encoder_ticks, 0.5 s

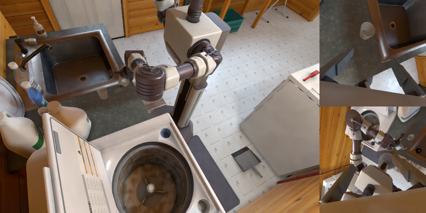R joints 159 11 -118 63 75 102 88, 313 31 1589, 4 43 -90, 64 -70 -30, 104. L joints 105 19 -109 126 -49 -22 -13, 457 -40 1057, 32 -43 -85, -47 -85 25, 104. Torso joints 815. Camera 579 635 1834, -30 -46 -84, -90 43 9
3860,2169,709,2761,2903,3207,3054,104,3243,2260,802,3481,1488,1797,1894,104,815

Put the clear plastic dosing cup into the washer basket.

3860,2169,708,2761,2906,3206,3055,104,3260,2206,710,3487,1502,1627,1859,104,815
